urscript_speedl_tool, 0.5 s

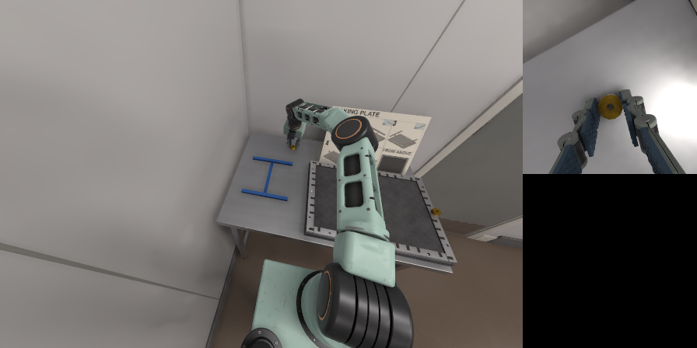R 182 682 740, 12 96 25, 90 -1 -43, 29. Base. Head 12 52. Camera 715, 0 79 61, 100 0 0

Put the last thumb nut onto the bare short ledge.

speedl(in_tool([-0.007, 0.031, -0.161, 0.04, 0.04, 0.04]), a=5)
rq_move(255)
set_base([0.000, 0.000, 0.000])
set_head([0.00, 0.00])
